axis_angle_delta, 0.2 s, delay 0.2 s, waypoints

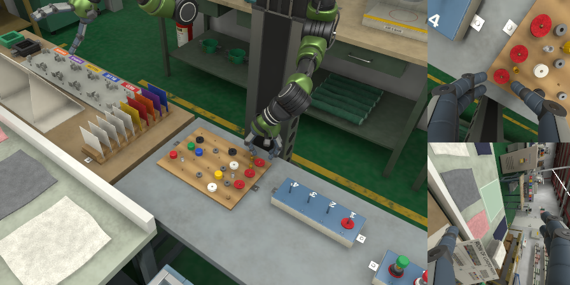R 648 -363 402, 87 -22 -44, 43 -11 90, 126, tips 0 -75 146, 12 74 147, -12 74 147. L 402 244 66, 0 1 -100, 49 -87 -1, 37, tips 0 28 146, 12 -26 147, -12 -27 147. Base. Camera 1138 626 897, -56 -45 -69, -61 79 -1

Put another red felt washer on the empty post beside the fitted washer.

right position: 0.0 0.0 0.0; index: 0.0 0.0 0.0; middle: 0.0 0.0 0.0
left position: -0.2 -1.1 -1.3; rotation: -0.95 -0.30 -0.05 0.3; gripper: 3.7; thumb: 0.0 0.0 0.0; index: 0.0 0.0 0.0; middle: 0.0 0.0 0.0
base: 0.0 0.0 0.0
